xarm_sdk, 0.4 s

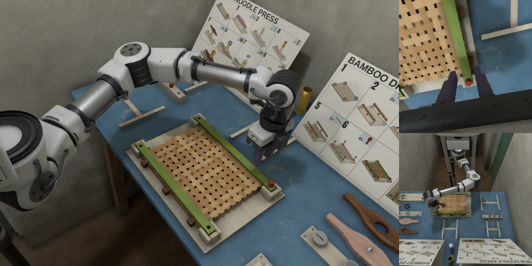R 753 -169 108, 0 0 -100, 100 0 0, 32. Base. Camera 256 -480 739, 46 53 -71, 79 -61 7
arm.set_servo_cartesian([752.7, -169.4, 107.8, 179.7, 0.2, 90.1])
arm.set_gripper_position(251)
base.move(0.0, 0.0, 0.0)

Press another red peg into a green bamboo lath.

arm.set_servo_cartesian([759.1, -64.9, 111.2, 179.9, 0.2, 90.1])
base.move(-0.1, 0.0, 0.0)
